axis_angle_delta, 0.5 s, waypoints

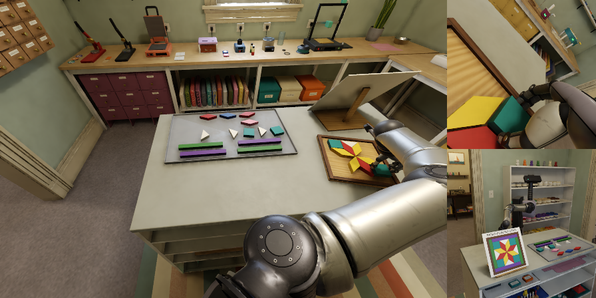R -105 -731 41, 0 0 -100, -87 -50 0, 44, tips 13 9 104, 20 66 105, 5 66 105, -8 36 47. Base. Head -50 47. Camera 99 -64 555, 44 -52 -73, -77 -64 0

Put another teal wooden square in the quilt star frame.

position: 0.3 0.0 -0.1; rotation: 0.18 -0.02 -0.98 0.2; gripper: 4.6; thumb: 0.0 -0.2 0.0; index: 0.0 0.2 0.0; middle: 0.0 0.2 0.0; ring: 0.0 0.0 0.0
base: 0.0 0.0 0.0
